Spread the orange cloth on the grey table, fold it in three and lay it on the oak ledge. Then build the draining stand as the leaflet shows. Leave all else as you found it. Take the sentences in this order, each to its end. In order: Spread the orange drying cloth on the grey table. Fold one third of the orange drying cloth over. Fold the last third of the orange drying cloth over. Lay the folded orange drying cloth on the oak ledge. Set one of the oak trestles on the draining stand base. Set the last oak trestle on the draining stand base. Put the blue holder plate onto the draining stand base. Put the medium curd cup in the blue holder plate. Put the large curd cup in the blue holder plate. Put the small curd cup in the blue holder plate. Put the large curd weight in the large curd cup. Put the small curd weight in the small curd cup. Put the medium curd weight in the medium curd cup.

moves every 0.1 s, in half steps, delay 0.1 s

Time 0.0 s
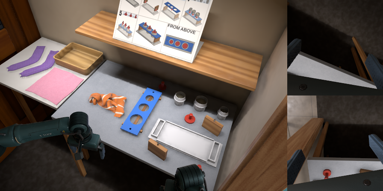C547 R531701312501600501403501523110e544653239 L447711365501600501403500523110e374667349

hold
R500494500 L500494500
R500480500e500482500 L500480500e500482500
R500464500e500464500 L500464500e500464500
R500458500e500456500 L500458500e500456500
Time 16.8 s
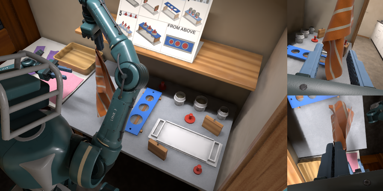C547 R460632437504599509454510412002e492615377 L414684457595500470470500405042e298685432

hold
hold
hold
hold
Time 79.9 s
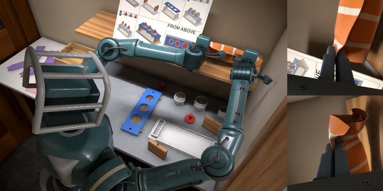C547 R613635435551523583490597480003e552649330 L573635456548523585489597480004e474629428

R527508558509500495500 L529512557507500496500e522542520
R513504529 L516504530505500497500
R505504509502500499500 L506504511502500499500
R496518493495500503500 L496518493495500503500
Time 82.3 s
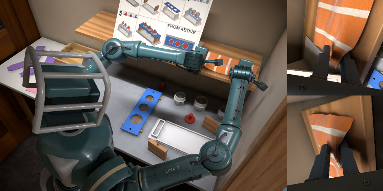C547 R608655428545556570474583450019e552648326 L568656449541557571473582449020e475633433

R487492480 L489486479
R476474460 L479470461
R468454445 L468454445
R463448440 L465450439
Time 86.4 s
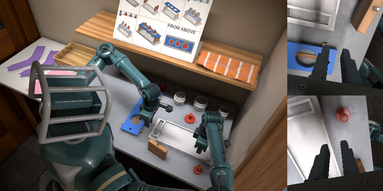C547 R565721373500600500450500413020e553665300 L510721408500600500452500412020e461660465

hold
hold
hold
hold
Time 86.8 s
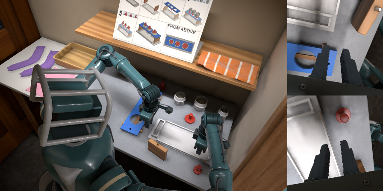C547 R565721373500600500450500413020e553668300 L510721408500600500452500412020e461663465

B500500501
B498502507
B496505520
B492509536
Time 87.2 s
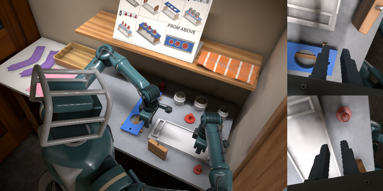C547 R564722376500600500452500412020e553668303 L508722409500600500454500411020e458663466

B489513551
B486516563
B484518570
B483519574
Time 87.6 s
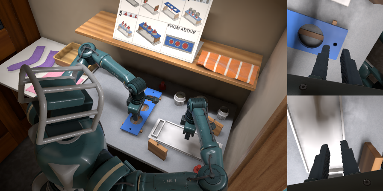C547 R551722399500600500468500405020e552668325 L490722423500600500469500405020e431663469

B483518574
L500500500 B485517570
B487515562
B489513551
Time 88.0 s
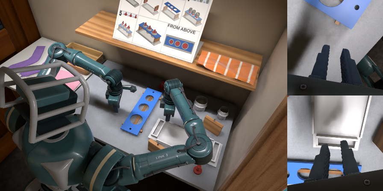C547 R530722423500600500487500401020e547668351 L466722434500600500489500401020e398663467

B492509536
B495505522
hold
hold
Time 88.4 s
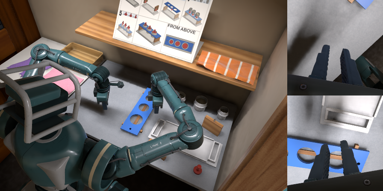C547 R521721431500600500495500400020e543668360 L456722436501600500497500400020e387663465

hold
hold
hold
R501494481500508500505
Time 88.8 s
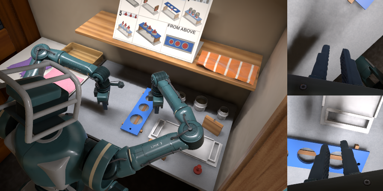C547 R521722430500600500495500400020e544668359 L457722436500600500496500400020e387663465

R501488459500518500515
R500482436500526500500
R499480423500530500521
R500486416500534500500
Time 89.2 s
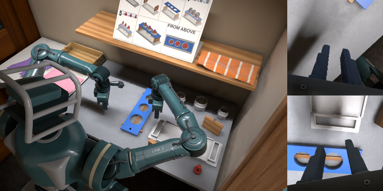C547 R521719419500600500478501402044e546669349 L457722436500600500496500400020e387663465

R502496415500536500500
R500506416498534501500
R500512416498534501500e499524421
R500520416498534501500
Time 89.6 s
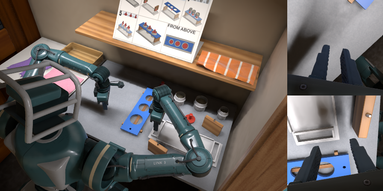C547 R521719401500600501455501411050e547674332 L457722436500600500496500400020e387663465

R500524420500534500500
R502522436497528499500
R500516454497520499500
R500508475
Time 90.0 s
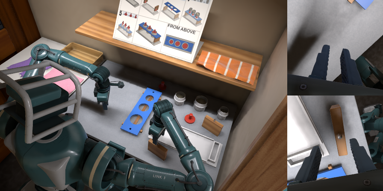C547 R521724388500600500438500422050e545682318 L457722436500600500496500400020e387663465

R500504491500502500500
R500500500
hold
hold
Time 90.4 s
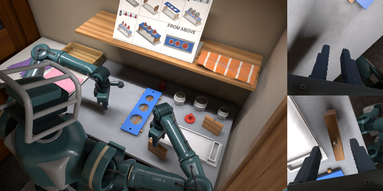C547 R521724387500600500437500422050e545683317 L457722436500600500497500400020e387663465

hold
R498522501
R497546499500502500500
R497562499
R500564500
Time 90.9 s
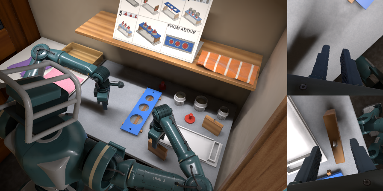C547 R521730387500600500436500423050e545685316 L457722436500600500496500400020e387663465

R500558500502500499500
R499550498
R499530498
R500512500
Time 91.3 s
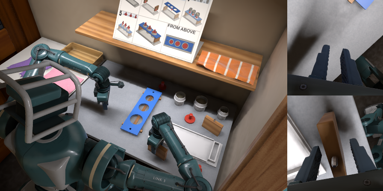C547 R521742386501600500436501423050e545687316 L457722436500600500496500400020e387663465

hold
R500498500500500500460
R500498500500500500460
R500500500500500500460
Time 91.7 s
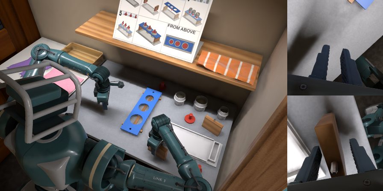C547 R521742387501600501436501423040e545687316 L457722436500600500496500400020e387663465

R500500500500500500465
hold
hold
hold
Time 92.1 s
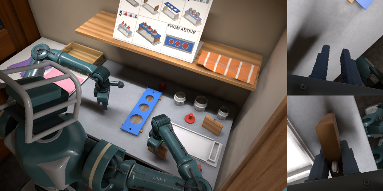C547 R521742387501600501436501423020e545687316 L457722436500600500496500400020e387663465

hold
R496486505500506500500
R490474507500514500500
R483476514500524500500
R478484519500534500500
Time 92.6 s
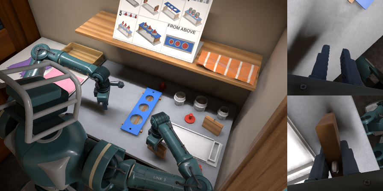C547 R519739388501600501429501429020e545685318 L457722436500600500496500400020e387663465

R475488520500538500500
R475488520501538502500e505476531
R475488520501538502500e503472535
R476488522500538500500
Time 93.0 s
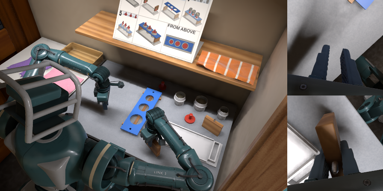C547 R514736392500600501413500451020e547680325 L457722436500600500496500400020e387663465

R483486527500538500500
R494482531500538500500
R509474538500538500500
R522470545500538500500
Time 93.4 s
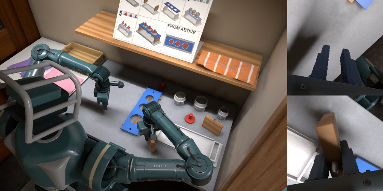C547 R512732399500600500403500477020e547676333 L457722436500600500496500400020e387663465

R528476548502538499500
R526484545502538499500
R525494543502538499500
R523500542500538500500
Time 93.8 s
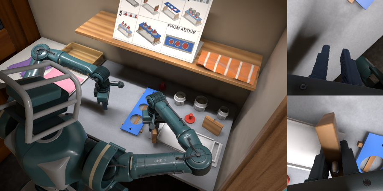C547 R518729408500600500400500505020e547673340 L457722436500600500496500400020e387663465

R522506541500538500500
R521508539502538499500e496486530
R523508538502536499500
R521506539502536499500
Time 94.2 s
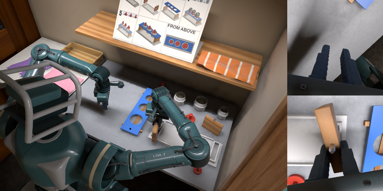C547 R522730417500600501405500532019e546671346 L457721436500600500496500400020e387663465

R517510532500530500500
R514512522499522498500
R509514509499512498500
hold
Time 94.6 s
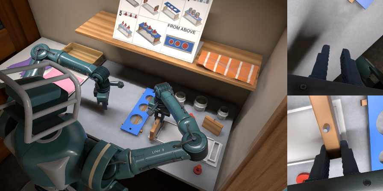C547 R525730422500600501411500546019e546670350 L457722436500600500496500400020e387663465

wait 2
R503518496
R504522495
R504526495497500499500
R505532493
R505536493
